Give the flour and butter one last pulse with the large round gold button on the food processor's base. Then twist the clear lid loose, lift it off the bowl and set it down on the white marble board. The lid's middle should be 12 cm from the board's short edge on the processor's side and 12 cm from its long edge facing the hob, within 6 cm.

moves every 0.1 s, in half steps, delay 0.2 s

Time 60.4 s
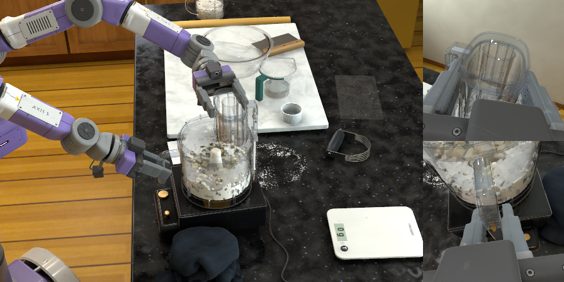C539 R468783567581557513517500401023e356711558 L506745576533509406406500466073e417715648

hold
hold
hold
hold
hold
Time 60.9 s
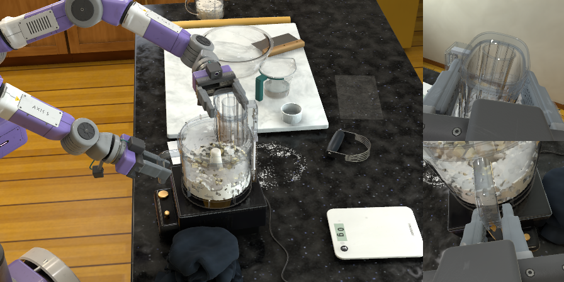C539 R468783567581557513517500401023e356711558 L506745576533509406406500466073e417715648

hold
hold
hold
hold
hold
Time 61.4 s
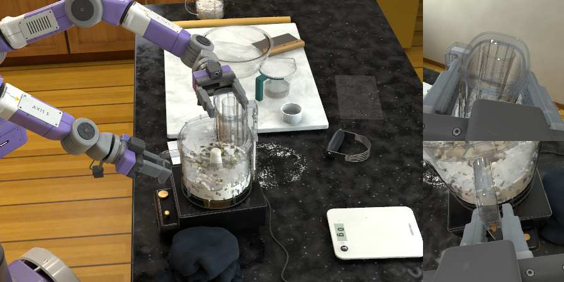C539 R468783567581557513517500401023e356711558 L506745576533509406406500466073e417715648

hold
hold
hold
hold
hold
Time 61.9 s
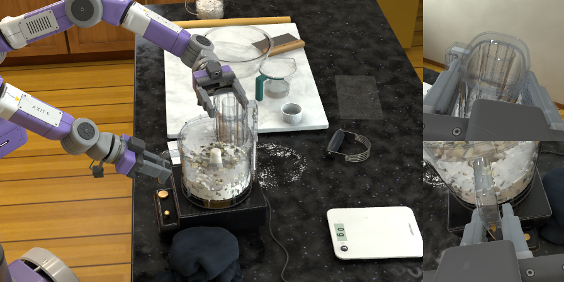C539 R468783567581557513517500401023e356711558 L506745576533509406406500466073e417715648

hold
hold
hold
hold
hold
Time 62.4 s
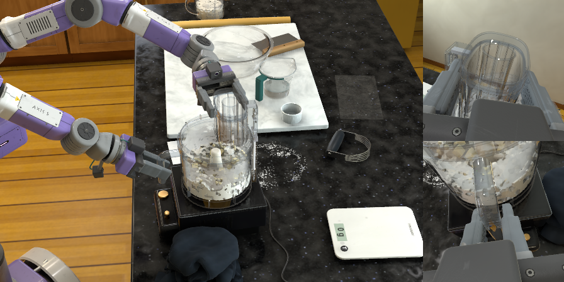C539 R468783567581557513517500401023e356711558 L506745576533509406406500466073e417715648

hold
hold
hold
hold
hold
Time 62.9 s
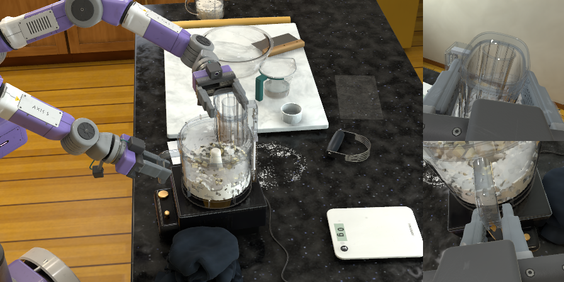C539 R468783567581557513517500401023e356711558 L506745576533509406406500466073e417715648

hold
hold
hold
hold
hold
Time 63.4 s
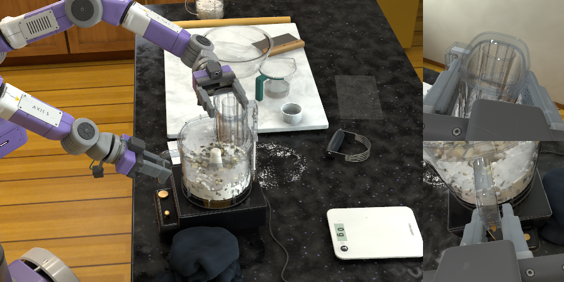C539 R468783567581557513517500401023e356711558 L506745576533509406406500466073e417715648

hold
hold
hold
hold
hold
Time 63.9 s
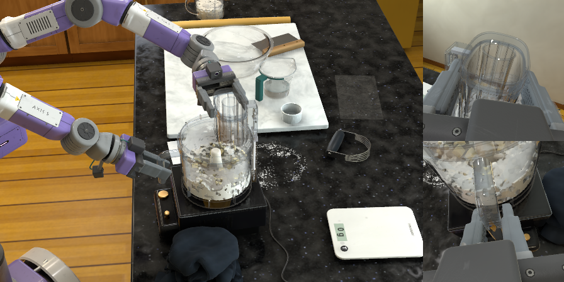C539 R468783567581557513517500401023e356711558 L506745576533509406406500466073e417715648

hold
L500500500500492500500
L499498503498482501500
L496498506497468499500
L496498509500460500500
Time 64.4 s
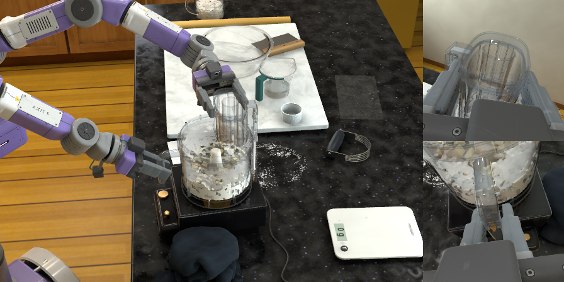C539 R468783567581557514517500401023e356711558 L506745576534509406406500466073e417714648

L493498508501458502500
L493498508501458502500
L490498507501458502500
L489498505501458502500
L489498505501460502500
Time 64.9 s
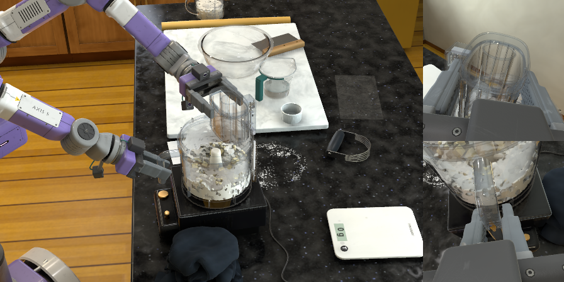C539 R468783567581557514517500401023e356711558 L504745578561508421421501439073e410702652

L490498503498462501500
L490498503498464501500
L492500502498466501500
L493500499498474501500
L494500501500480500500
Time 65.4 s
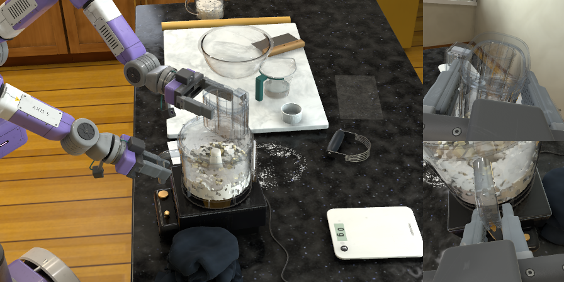C539 R468783567581557514517500401023e356711558 L501745580585508448448500415073e404693645

L496500500500488500500
hold
hold
hold
hold
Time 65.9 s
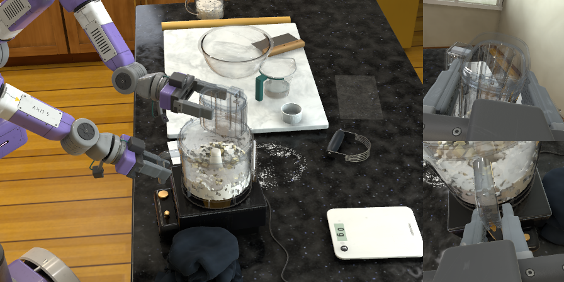C539 R468783567581557514517500401023e356711558 L500745581592508462462500408073e402691639

hold
hold
hold
hold
hold
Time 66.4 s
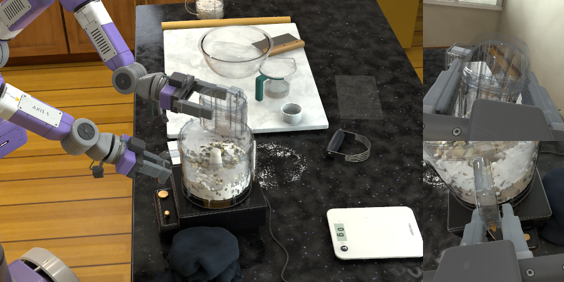C539 R468783567581557514517500401023e356711558 L500745581592508462462500408073e402691639

hold
hold
hold
hold
hold
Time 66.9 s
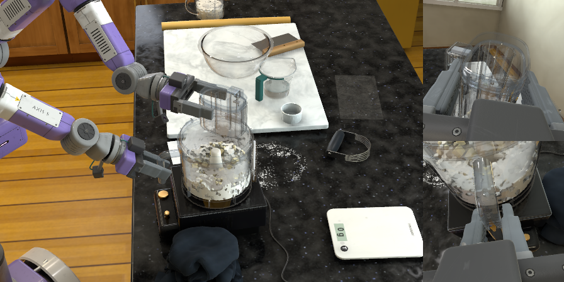C539 R468783567581557514517500401023e356711558 L500745581592508462462500408073e402691639

hold
hold
hold
hold
hold
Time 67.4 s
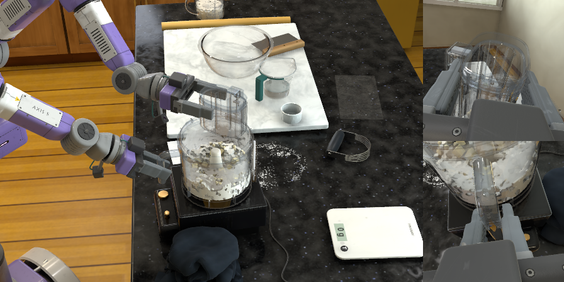C539 R468783567581557514517500401023e356711558 L500745581592508462462500408073e402691639

hold
hold
hold
hold
hold
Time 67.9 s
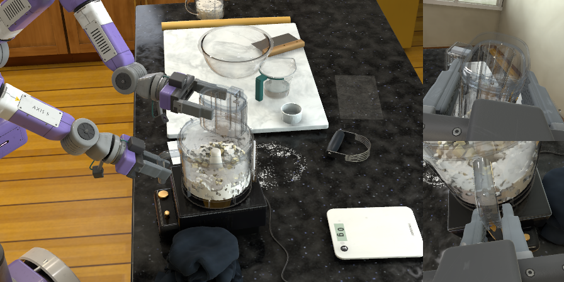C539 R468783567581557514517500401023e356711558 L500745581592508462462500408073e402691639

hold
hold
hold
hold
hold
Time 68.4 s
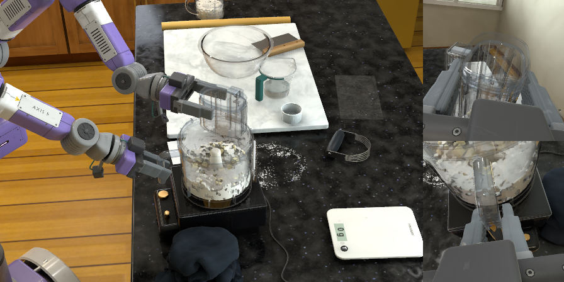C539 R468783567581557514517500401023e356711558 L500745581592508462462500408073e402691639

hold
hold
hold
hold
hold
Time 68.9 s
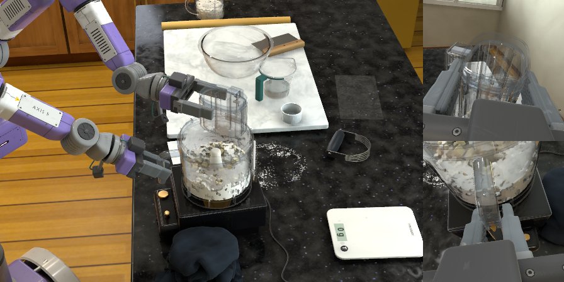C539 R468783567581557514517500401023e356711558 L500745581592508462462500408073e402691639

hold
hold
hold
hold
hold
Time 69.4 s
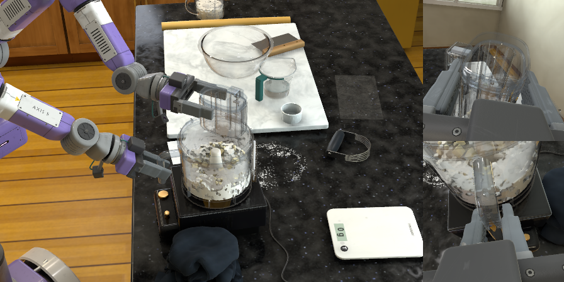C539 R468783567581557514517500401023e356711558 L500745581592508462462500408073e402691639

hold
hold
hold
hold
hold
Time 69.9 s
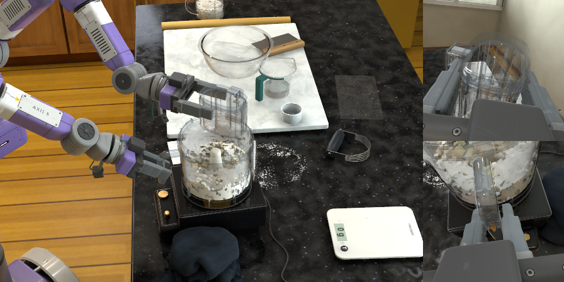C539 R468783567581557514517500401023e356711558 L500745581592508462462500408073e402691639

hold
hold
hold
hold
hold
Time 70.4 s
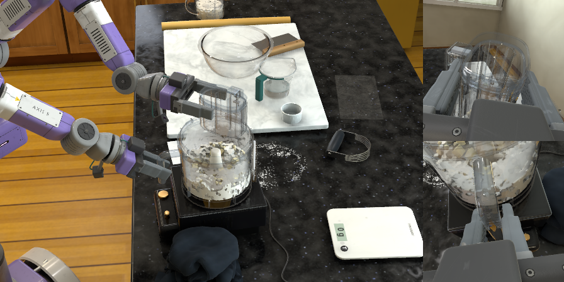C539 R468783567581557514517500401023e356711558 L500745581592508462462500408073e402691639

hold
hold
hold
hold
hold
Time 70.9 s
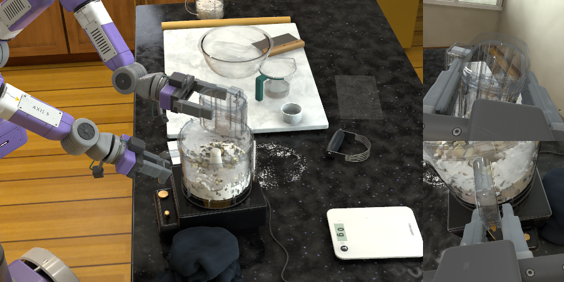C539 R468783567581557514517500401023e356711558 L500745581592508462462500408073e402691639

hold
hold
hold
hold
hold
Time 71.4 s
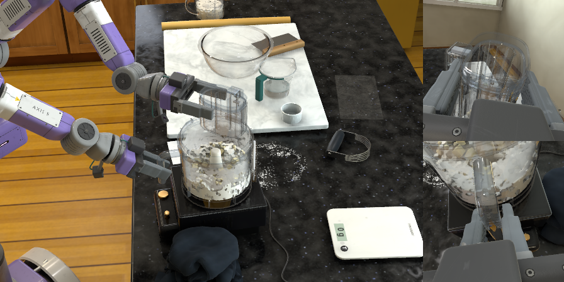C539 R468783567581557514517500401023e356711558 L500745581592508462462500408073e402691639

hold
hold
hold
hold
hold
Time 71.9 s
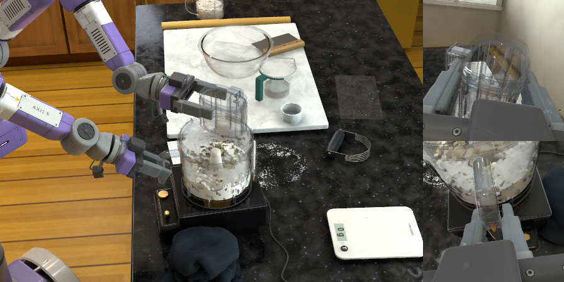C539 R468783567581557514517500401023e356711558 L500745581592508462462500408073e402691639

hold
hold
L501494497
L501484497
L499468498
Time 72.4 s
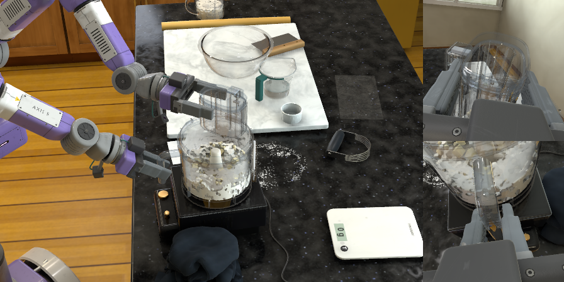C539 R468783567581557514517500401023e356711558 L500745581592508462462500408073e402691639

L500454500
L500452500
L501458502
L500474500
hold
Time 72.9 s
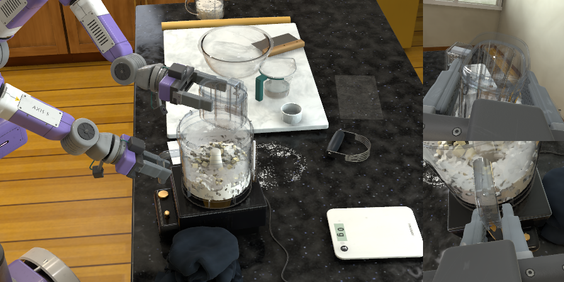C539 R468783567581557514517500401023e356711558 L500737580592509462462500408073e399688641

hold
hold
hold
hold
hold
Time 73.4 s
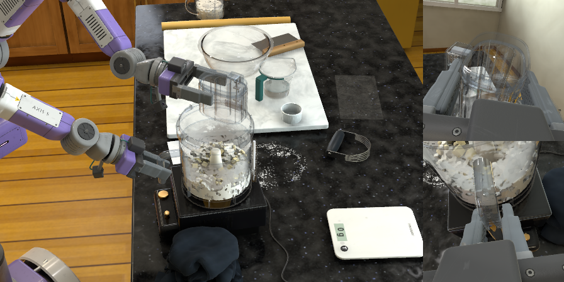C539 R468783567581557514517500401023e356711558 L500734580592509462462500408073e397686641

hold
hold
hold
hold
hold
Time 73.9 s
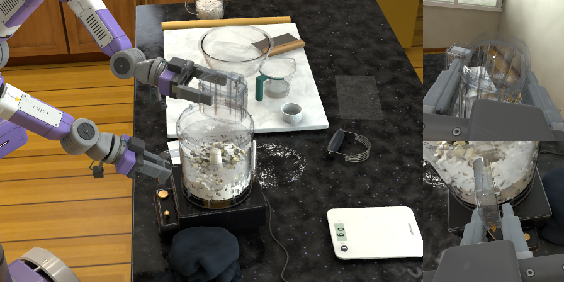C539 R468783567581557514517500401023e356711558 L500734580592509462462500408073e397686641

hold
hold
R500500500500500500524 L497498530499496498500
L493498562499494498500
L489496590499490498500
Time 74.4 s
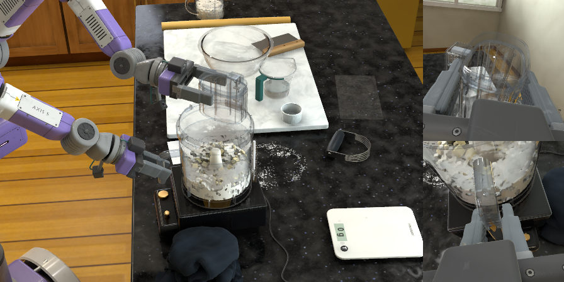C539 R468783567581557514517500401023e356711558 L500734580592509462462500408073e397686641

L488496602498488501500
L487496609500488500500
R496498500 L488496611499488498500
R481484498e487474502 L488496611499486498500
R462468495e476448510 L488500611500486500500
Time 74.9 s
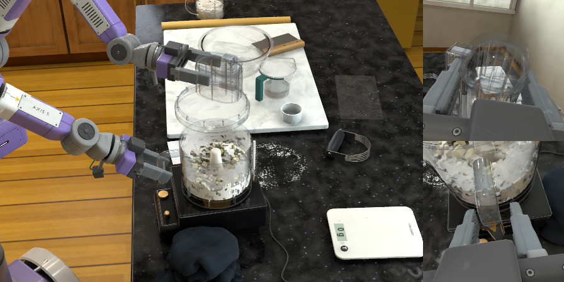C539 R468783567581557514517500401047e356711558 L497734603595509470470500405073e392681651

R444452490e462428519 L486506610499488498500
R432446489e452422515 L485514608499488498500
R432446489e446428504 L486528607500486500500
R438452488e447440497 L488538602500486500500
R451462491e455456495 L489550595499488498500
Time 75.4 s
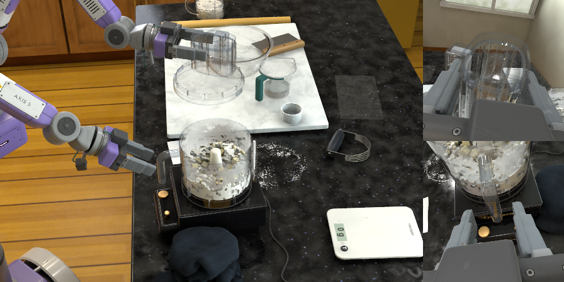C539 R457774565581557513517500401047e348698561 L494736633598509481481500402073e385678660

R464472495 L489560590499488498500
R482486500 L489568586500488500500
R494496501 L489572581500488500500
L490574579502488499500
L492574578502490499500
